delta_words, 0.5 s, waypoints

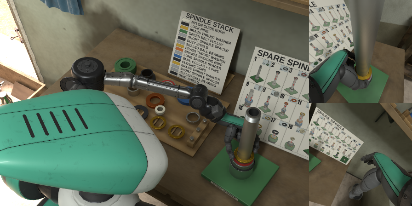R 430 645 445, 1 100 2, 59 -2 81, 96, tips 15 -12 123, 21 106 124, 4 106 125, -13 107 122, -28 104 102. L 223 938 633, 15 81 -57, -97 2 -23, 39, tips 14 -10 124, 14 -83 125, 6 -45 63, -10 -43 56, -22 -42 51. Base. Camera 1050, -4 74 67, 100 5 0

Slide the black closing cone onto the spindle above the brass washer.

R right 0 L right 0 open 7t501505500i500494500m500501510r500503508l500502506 B500500500
